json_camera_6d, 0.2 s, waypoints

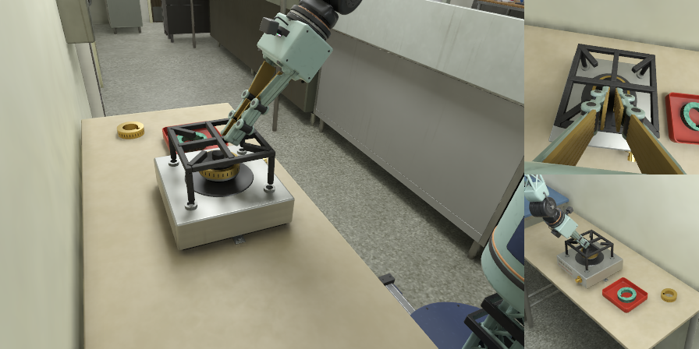R -57 -89 736, -58 78 24, -39 -52 76, 10. Base. Camera 514, 5 -83 -55
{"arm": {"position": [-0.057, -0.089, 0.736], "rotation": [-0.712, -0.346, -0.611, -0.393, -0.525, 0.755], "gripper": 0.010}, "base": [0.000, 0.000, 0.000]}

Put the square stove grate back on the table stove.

{"arm": {"position": [-0.056, -0.086, 0.739], "rotation": [-0.697, -0.365, -0.617, -0.392, -0.526, 0.755], "gripper": 0.000}, "base": [0.000, 0.000, 0.000]}
